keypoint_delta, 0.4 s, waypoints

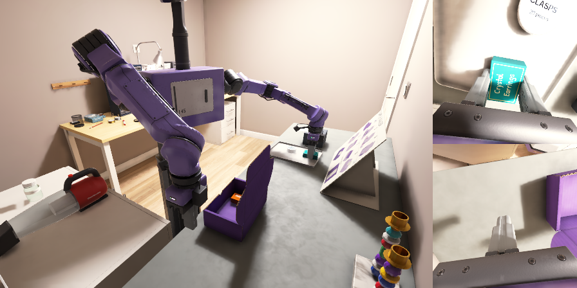R -73 396 412, 0 100 1, 52 -1 85, 0. L 478 514 1004, -1 100 -2, 49 2 87, 48. Base. Camera 535, -1 41 91, 100 2 0

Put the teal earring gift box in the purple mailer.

R500500502500500496500501496 L452454477497500490506500508 B500500500
